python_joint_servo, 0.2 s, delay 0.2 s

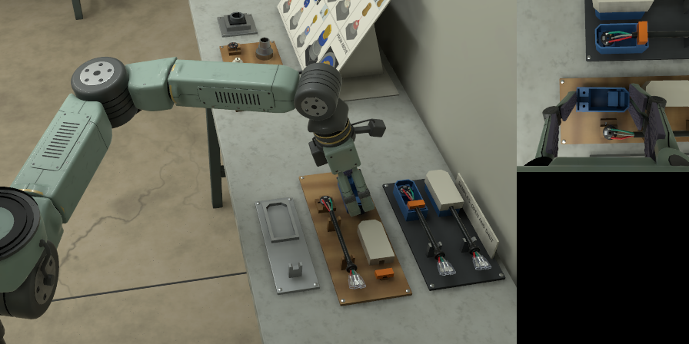R joints -71 97 83 95 90 79 -24, 795 203 29, 33 -1 -94, -4 -100 -1, 82. Torso joints 553. Camera 456 -633 909, 14 71 -69, 98 -19 0
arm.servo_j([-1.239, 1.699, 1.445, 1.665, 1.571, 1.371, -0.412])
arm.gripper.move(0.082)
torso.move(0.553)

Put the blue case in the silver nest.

arm.servo_j([-1.237, 1.718, 1.421, 1.653, 1.546, 1.392, -0.395])
arm.gripper.move(0.075)
